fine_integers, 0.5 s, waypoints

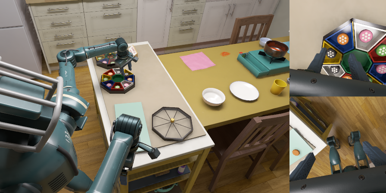R 352 21 254, 0 0 -100, 0 -100 0, 110. L 169 727 86, 10 16 -98, -51 -84 -19, 51. Base. Camera 438 -337 937, -10 71 -70, 98 18 5
35171,2144,25384,-31416,11,-2,11000,16935,72684,8613,-28502,8026,-849,5081,0,0,0

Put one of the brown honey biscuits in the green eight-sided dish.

35184,2117,25380,-31413,14,3,11000,23762,55303,8483,-29352,8251,-479,5320,-20,17,-1
